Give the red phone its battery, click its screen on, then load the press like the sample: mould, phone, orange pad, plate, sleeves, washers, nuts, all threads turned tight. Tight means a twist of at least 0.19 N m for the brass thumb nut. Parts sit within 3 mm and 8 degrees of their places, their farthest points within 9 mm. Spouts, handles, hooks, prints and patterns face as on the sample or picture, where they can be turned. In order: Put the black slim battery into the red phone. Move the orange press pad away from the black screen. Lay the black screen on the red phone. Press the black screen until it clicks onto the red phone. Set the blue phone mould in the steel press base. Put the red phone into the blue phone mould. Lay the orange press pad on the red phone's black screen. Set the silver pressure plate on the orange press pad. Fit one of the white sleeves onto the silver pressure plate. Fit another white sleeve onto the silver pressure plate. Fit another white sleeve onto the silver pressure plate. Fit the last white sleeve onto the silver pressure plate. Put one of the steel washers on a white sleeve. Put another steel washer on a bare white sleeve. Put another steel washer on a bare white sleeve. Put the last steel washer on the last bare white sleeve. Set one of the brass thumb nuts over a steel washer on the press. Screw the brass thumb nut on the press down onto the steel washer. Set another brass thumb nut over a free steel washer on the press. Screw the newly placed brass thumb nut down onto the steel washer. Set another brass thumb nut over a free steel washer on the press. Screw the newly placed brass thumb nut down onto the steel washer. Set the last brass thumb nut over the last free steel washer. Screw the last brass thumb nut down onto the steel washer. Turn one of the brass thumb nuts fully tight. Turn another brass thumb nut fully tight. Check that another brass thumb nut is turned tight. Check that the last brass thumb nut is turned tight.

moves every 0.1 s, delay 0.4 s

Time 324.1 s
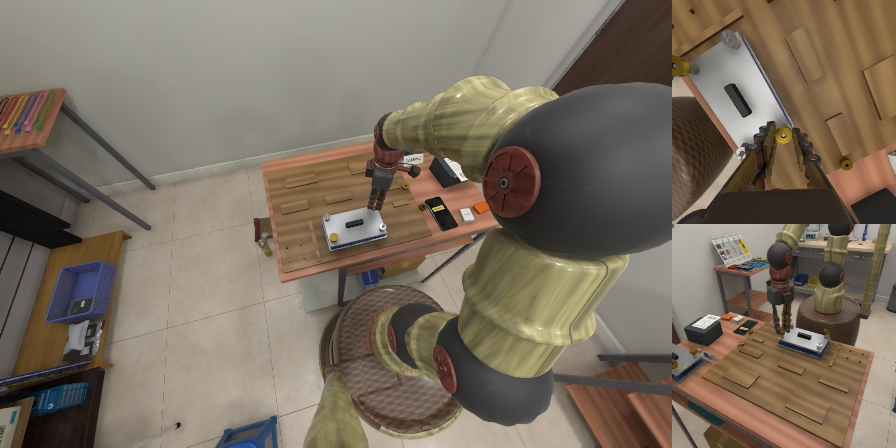C562 R531664359500600500529500596025e541533274

R500499498500558500500
R500499498500558500500
R500499498500558500500
R500498498500558500500
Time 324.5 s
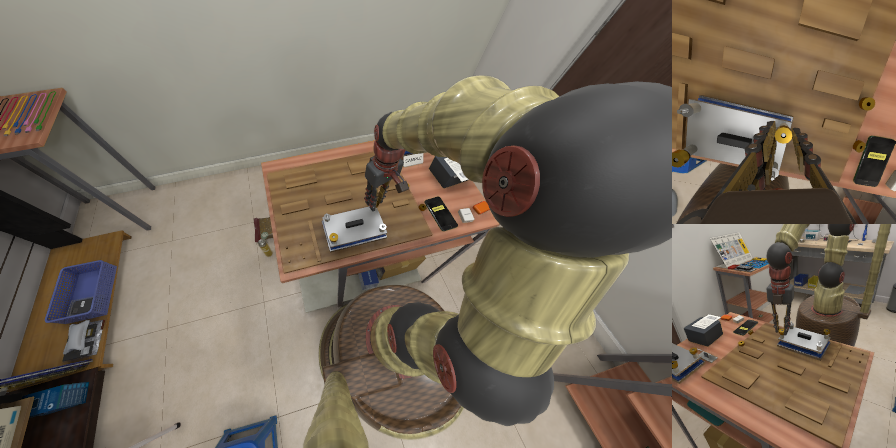C562 R531664359500600500591500542025e541533275

R500498499500559500500
R500498499500559500500
R500498499500558500500
R500498499500558500500
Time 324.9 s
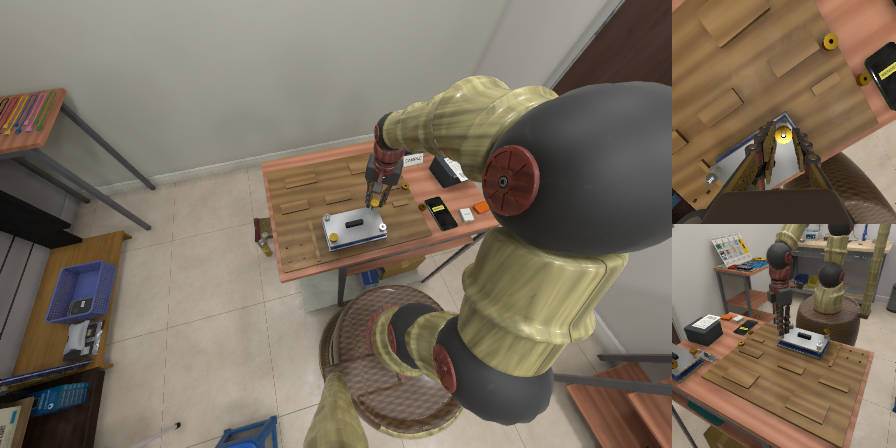C562 R531665359500600500592500462025e541533275

R500498499500558500500
R500498499500558500500
R500498500500558500500
R500498500500558500500
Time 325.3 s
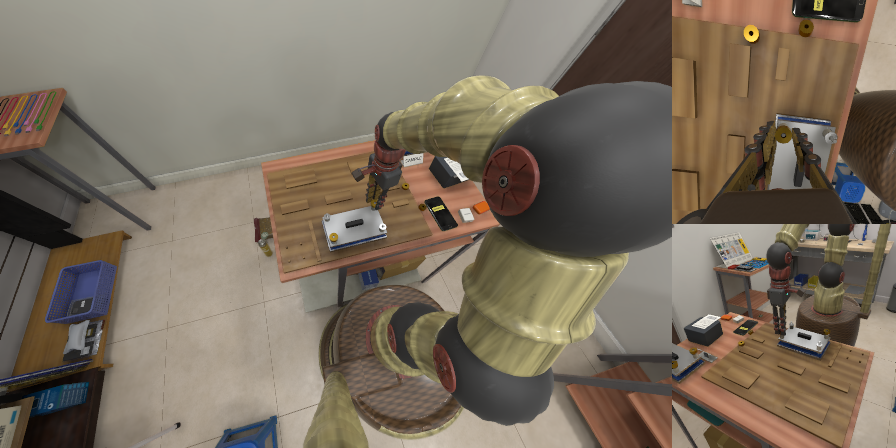C562 R532665358500600500533500406025e541533275

R500498500500558500500
R501498500500555500510
R501498500500535500508
R501498500500514500500
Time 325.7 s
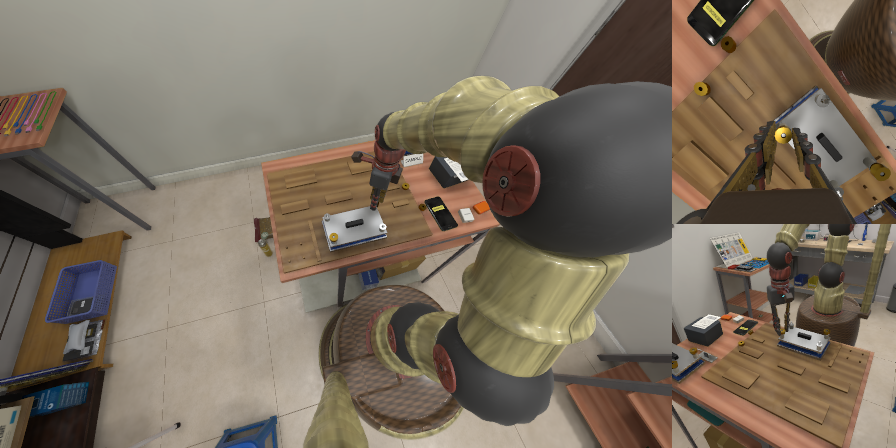C562 R531665358500600500452500412025e541533275

hold
hold
hold
hold
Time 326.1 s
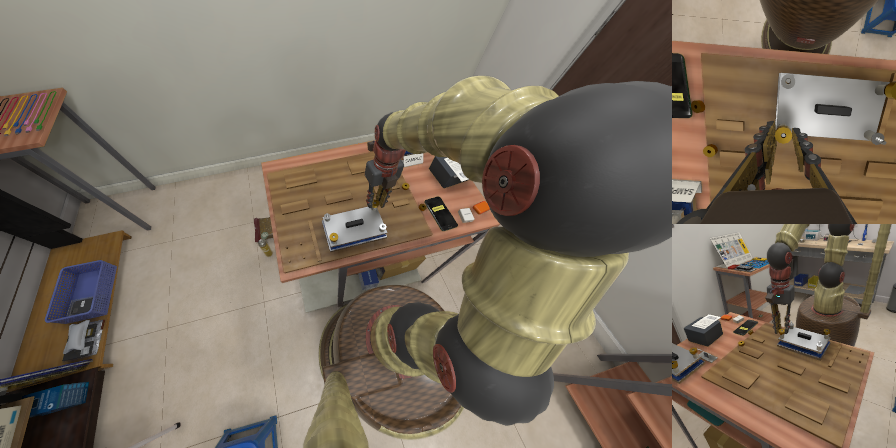C562 R531665358500600500407500464025e541533275

hold
R501499499500477500500
R501499499500454500500
R501499499500442500500
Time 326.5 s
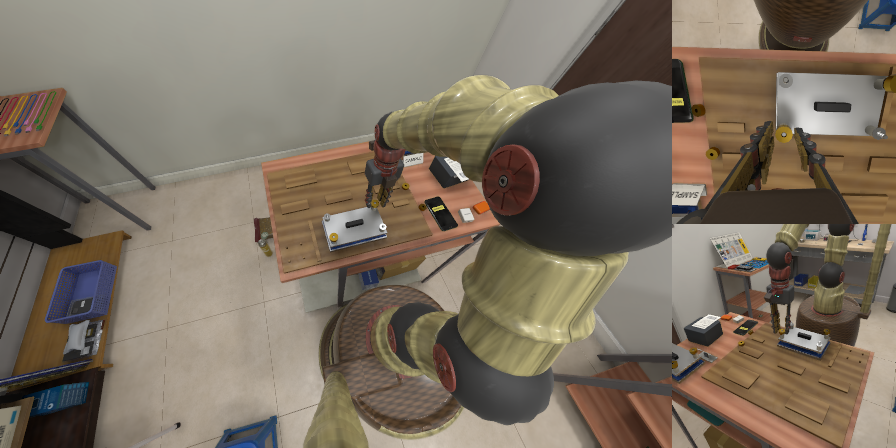C562 R531664359500600500406500467033e541533275

R500499499500442500500
R500499499500442500500
R501498499500442500500
R501498499500442501500
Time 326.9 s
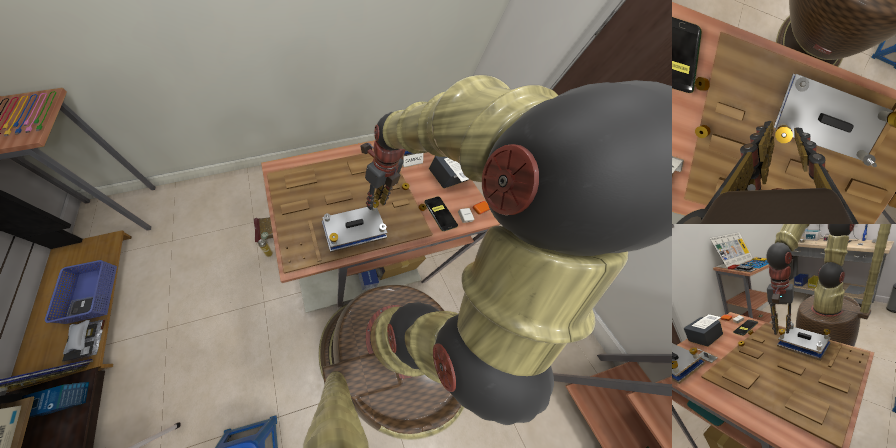C562 R531665359500600500421500439033e541533275

R501498499500442501500
R501499499500442500500
R501499499500442500500
R501499499500442500500
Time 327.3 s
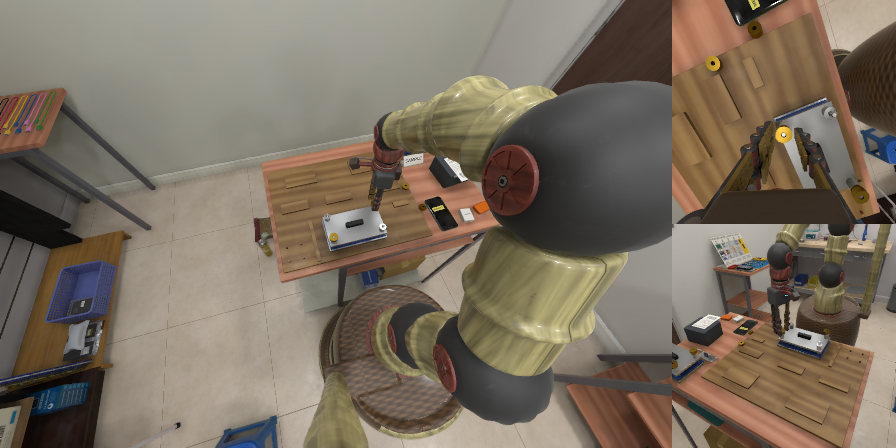C562 R531665358500600500502500400033e541533275

R501498500500442500500
R501498500500441500500
R501499499500441500500
R501499499500442500500
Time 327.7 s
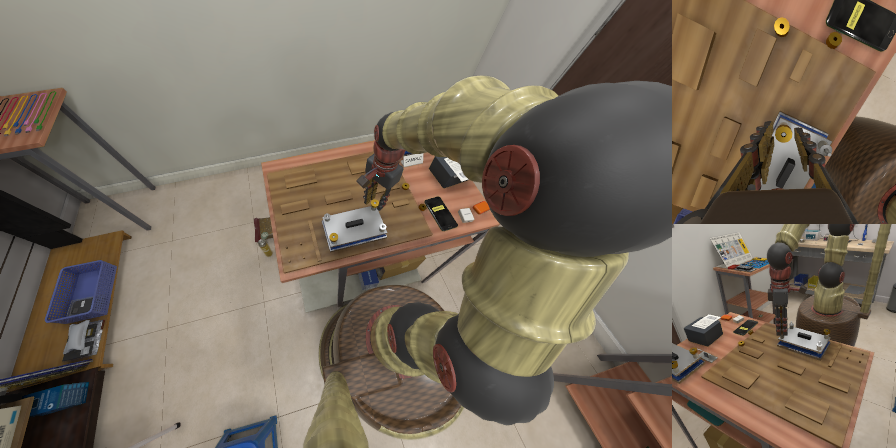C562 R531665358500600500576500435033e541533275

R501499499500442500500
R500498500500442500500
R501499499500442500500
R501498499500442500500
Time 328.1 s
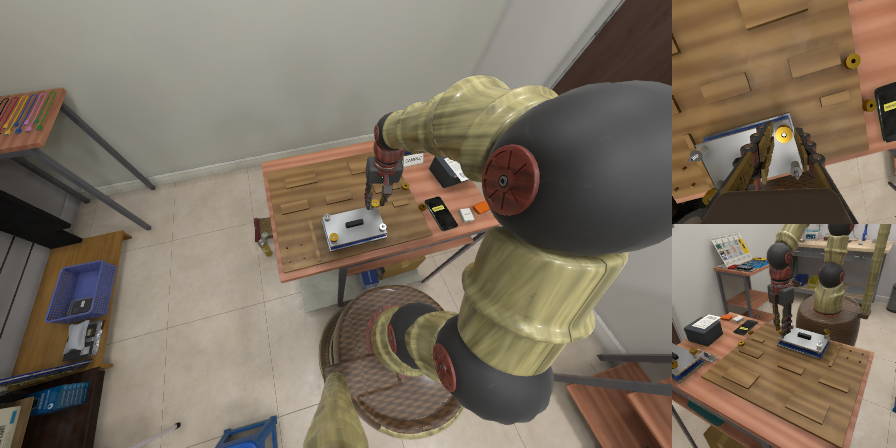C562 R531665358500600500599500513033e541533275

R501499499500442500500
R500498499500442501500
R501499499500442501500
R501498500500442500500
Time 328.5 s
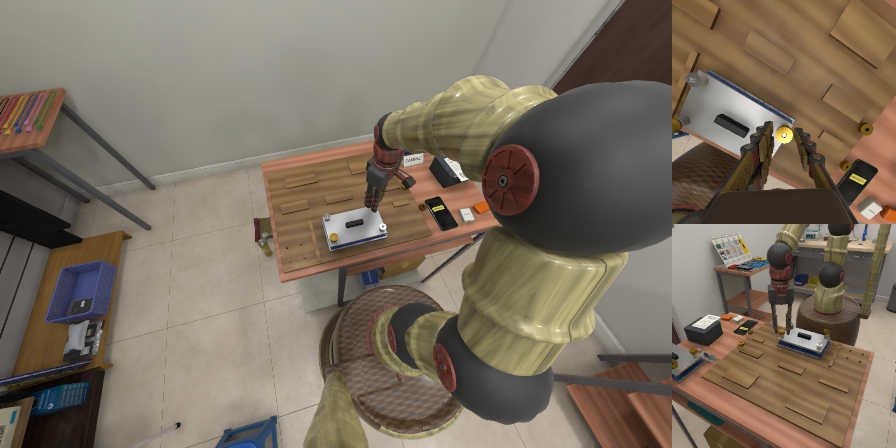C562 R532665358500600500557500582033e541533275

R501499499501442500500
R500499499501442500500
R501499499500442500500
R501498500500442500500
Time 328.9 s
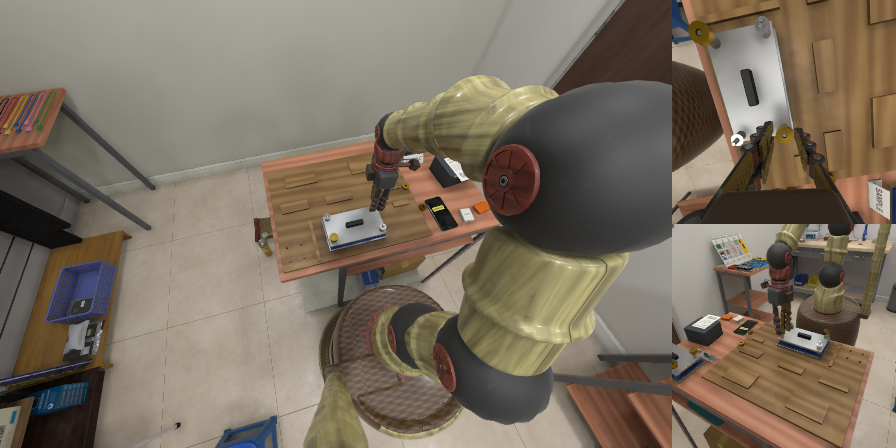C562 R531665358500600500478500597033e541533275

R501498500500446500500
R501498499500465500500
R501498499500486500500
R501499499
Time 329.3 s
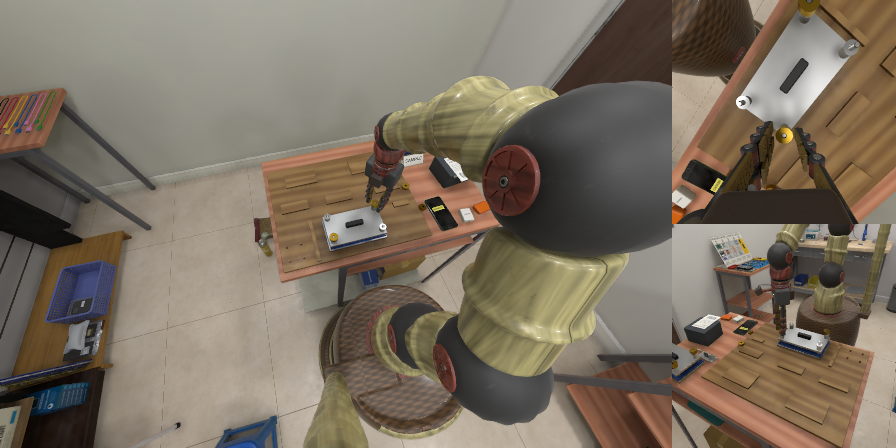C562 R531665359500600500413500549033e541533275

R501499499500500500484
hold
R500499499
hold
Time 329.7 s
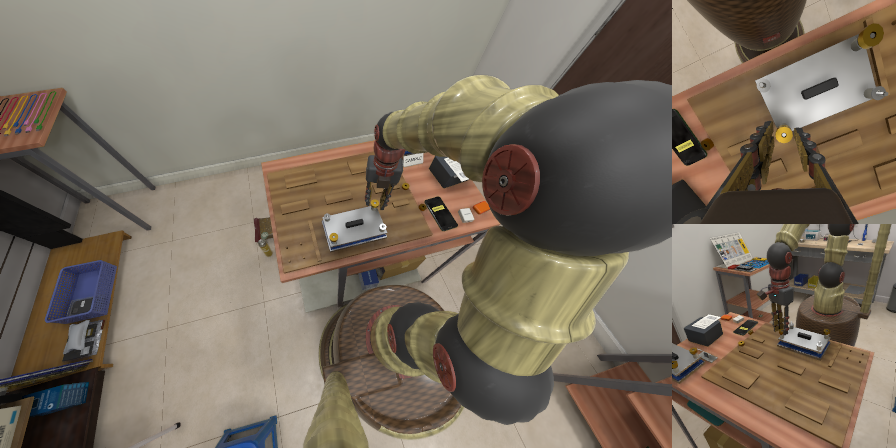C562 R531665359500600500400500509033e541533275

hold
hold
hold
hold
hold
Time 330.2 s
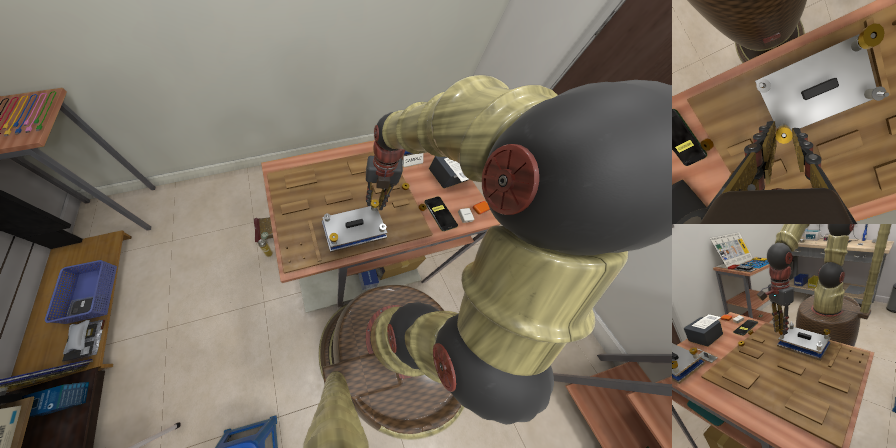C562 R531665358500600500400500509026e541533275

hold
hold
R501499499500500500490
R501499499500504500500
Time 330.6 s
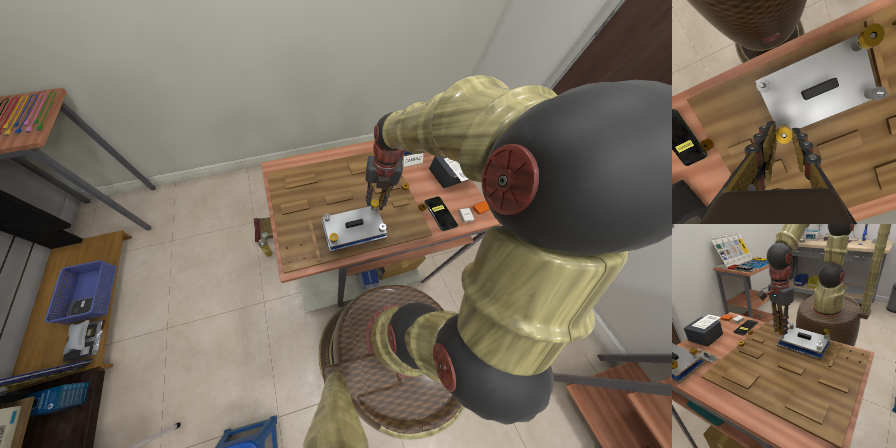C562 R531665358500600500400500509025e541533275

R501499499500523500500
R501499499500543500500
R501499499500554500500
R501499499501556500500
R501499499501557500500
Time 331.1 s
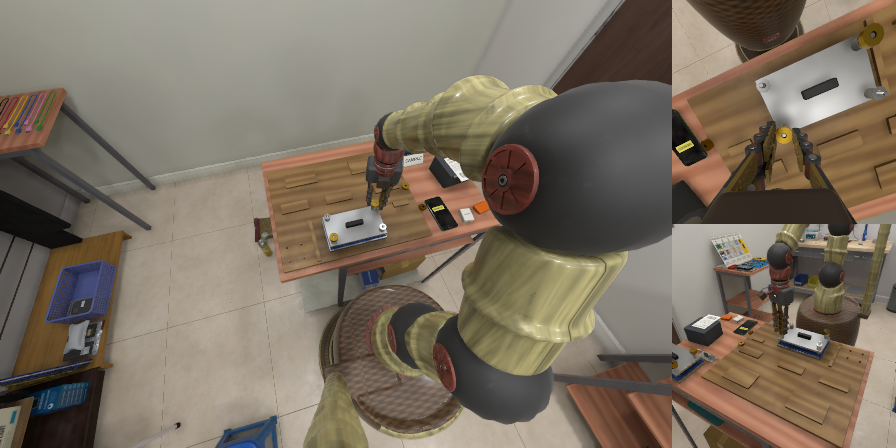C562 R531665358500600500401500511025e541533275

R501499499500557500500
R501499499500557500500
R501499499500557500500
R501499499500557500500
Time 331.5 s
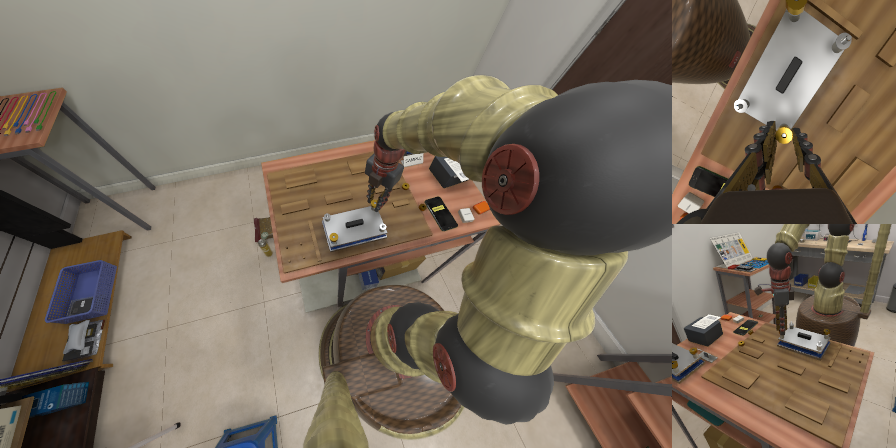C562 R531665358500600500431500572025e541533275

R501499499500557500500
R501499499500557500500
R501498499500553500500
R501498499500534500500
